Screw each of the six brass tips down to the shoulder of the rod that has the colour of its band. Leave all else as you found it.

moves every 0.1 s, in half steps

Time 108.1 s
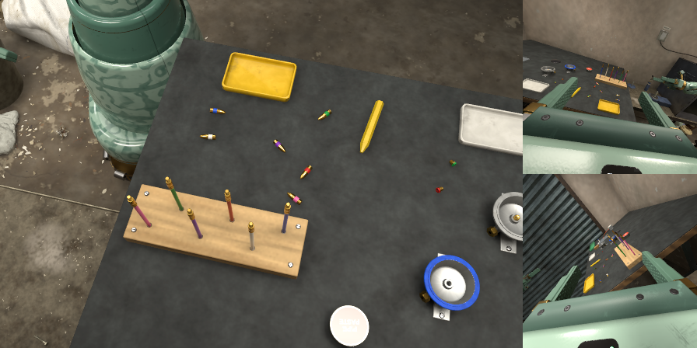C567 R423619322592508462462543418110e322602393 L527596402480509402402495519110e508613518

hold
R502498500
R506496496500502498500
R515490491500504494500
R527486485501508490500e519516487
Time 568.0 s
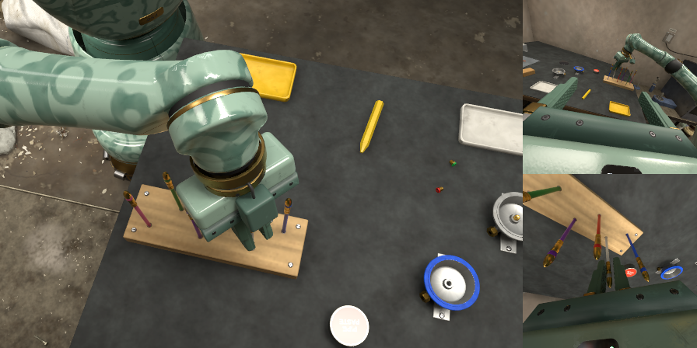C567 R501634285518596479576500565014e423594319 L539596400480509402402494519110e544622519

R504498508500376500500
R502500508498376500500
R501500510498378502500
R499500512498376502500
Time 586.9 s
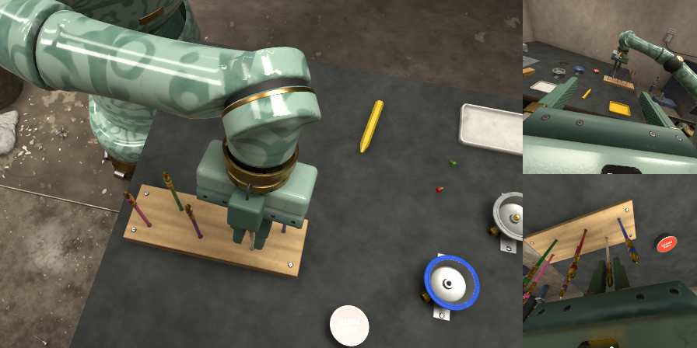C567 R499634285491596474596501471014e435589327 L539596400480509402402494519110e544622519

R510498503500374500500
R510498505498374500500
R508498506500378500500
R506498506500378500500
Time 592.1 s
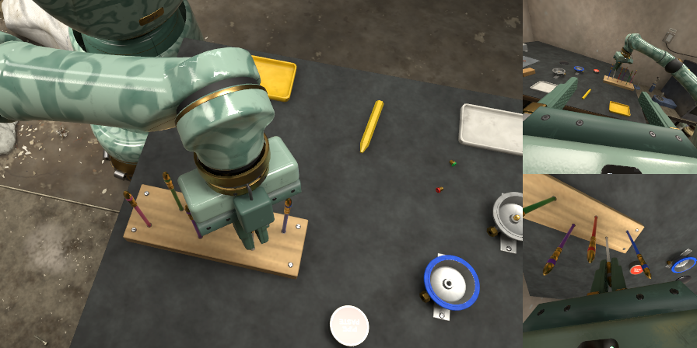C567 R500634285512596475591500543007e427592321 L539596400480509402402494519110e544622519

R490500503502606500500
R490500503500606498500
R492500506500600498500
R494498504500564498500
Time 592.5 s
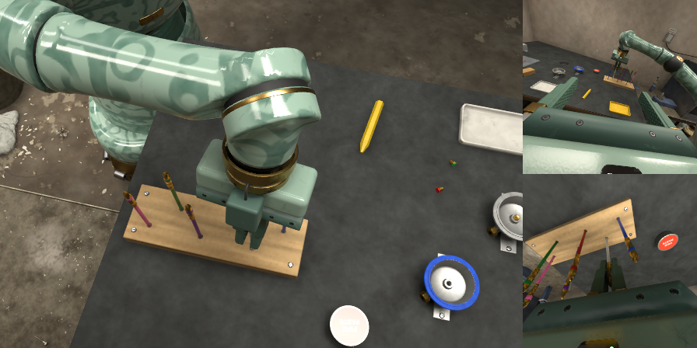C567 R498634285489596475592501460007e439590329 L539596400480509402402494519110e544622519

R498498504
hold
R498498502
R498496502498500500517
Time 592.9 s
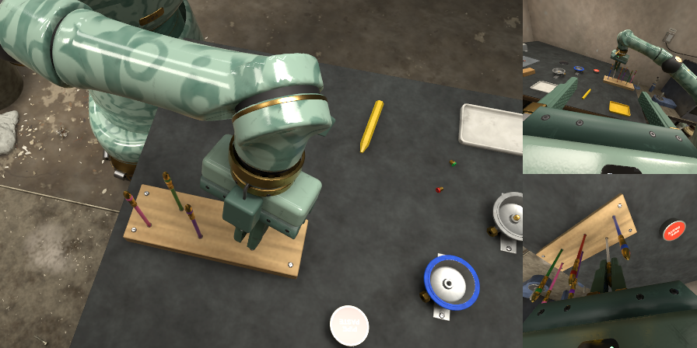C567 R498634285486596476587500450007e442591331 L539596400480509402402494519110e544622519

R500484502496500496500
R500468500492498492500
R500450498489498487500e472460496
R502438498487500485500
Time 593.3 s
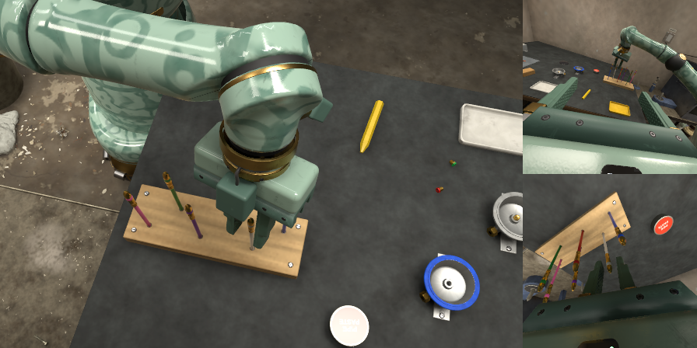C567 R498627284492595470587492451024e438587330 L539596400480509402402494519110e544622519

R502438500489500487500
R502448500492500492500
R500464498
R500472500
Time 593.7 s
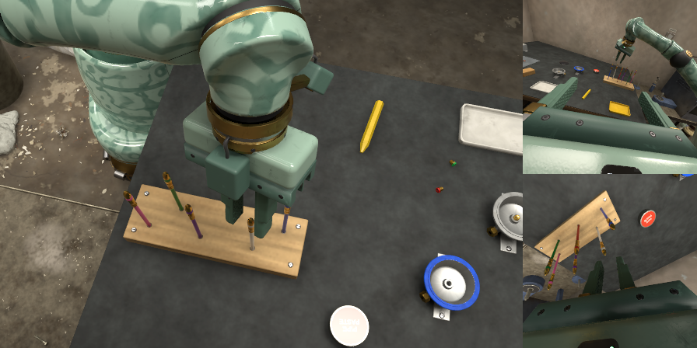C567 R499617284497594466586485451024e435581332 L539596400480509402402494519110e544622519

hold
R500494502
hold
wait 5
R486486503495500488500
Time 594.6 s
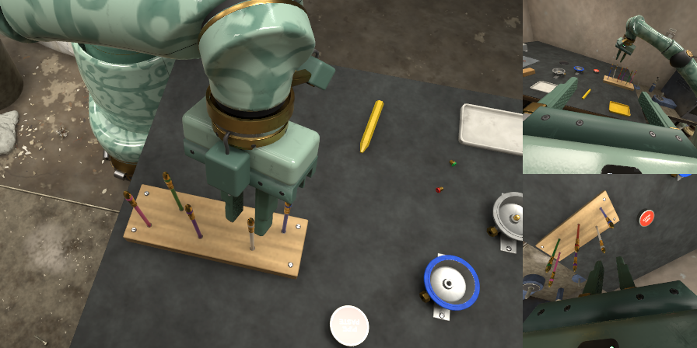C567 R499616284497594466586485451024e436581332 L539596400480509402402494519110e544622519

R472474504489500473500
R454466507486500459500
R447470513485500449500
R447472517485498443500
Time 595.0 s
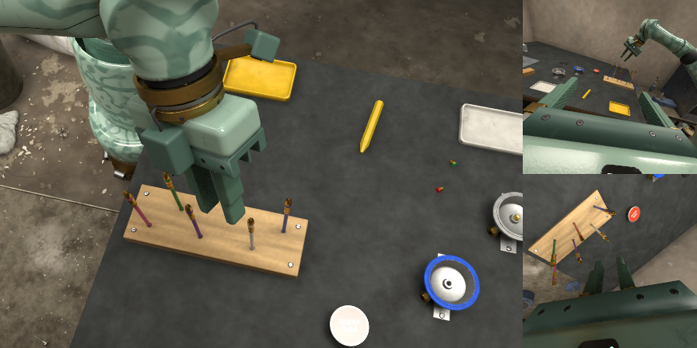C567 R491611286520588457578459453024e410574324 L539596400480509402402494519110e544622519

R447472517487498441500
R455476514491498445500
R469482510492498456500e402534493
R482488507496498468500e436528496
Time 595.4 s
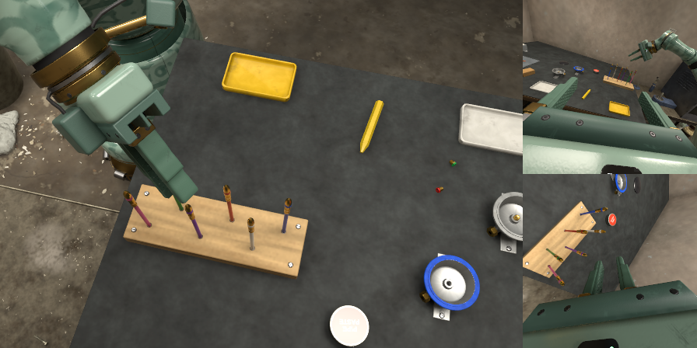C567 R482606288551570451557429459024e383580321 L539596400480509402402494519110e544622519

R492494504499498484500e470512500
Re492504500
hold
hold
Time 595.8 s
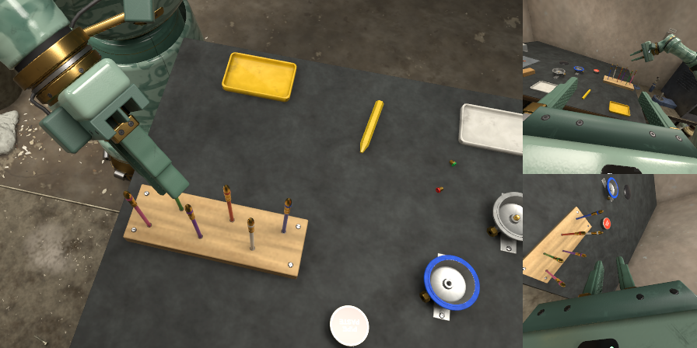C567 R481605289557566451552425460024e379582321 L539596400480509402402494519110e544622519

hold
hold
hold
hold
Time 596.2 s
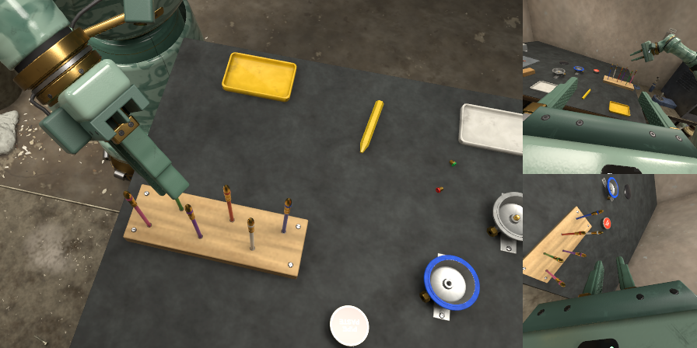C567 R481606289557566451552425460024e379582321 L539596400480509402402494519110e544622519

hold
hold
hold
hold
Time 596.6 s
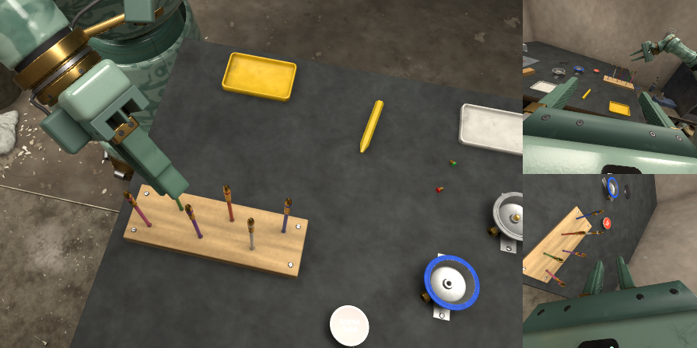C567 R481606289557566451552425460024e379582321 L539596400480509402402494519110e544622519

done
